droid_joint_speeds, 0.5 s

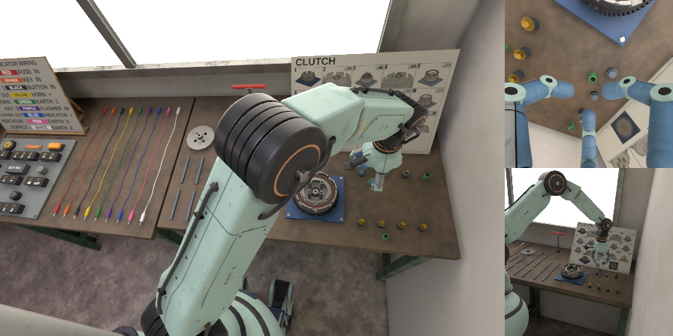R joints 42 33 90 8 50 -47, 391 -364 95, 0 0 -100, 100 1 0, 36, tips 0 -27 133, 22 13 133, -22 12 133. Torso joints 236. Base. Camera 21 -212 810, 45 23 -87, 15 -97 -18

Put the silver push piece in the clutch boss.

[0.06, 0.22, -0.37, -0.03, 0.16, -0.05, 0.76, 0.000, 0.008, -0.005, 0.001, -0.002, 0.000, 0.000, 0.002, 0.000, 0.000, 0.000, 0.000, 0.000]
